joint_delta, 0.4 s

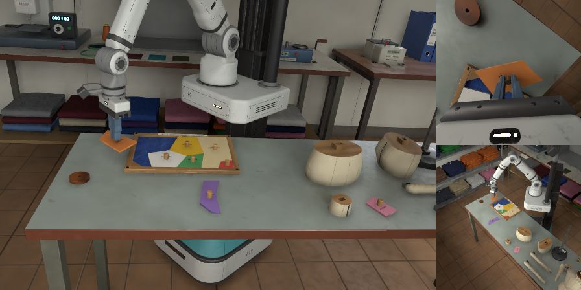R joints -7 38 112 0 29 11, 553 61 807, 2 0 -100, -8 -100 -1, 12. Torso joints 467. Base. Camera 1059 948 1294, -66 -60 -45, -70 71 7

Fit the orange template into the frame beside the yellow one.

R483462571505461205488 B500500500
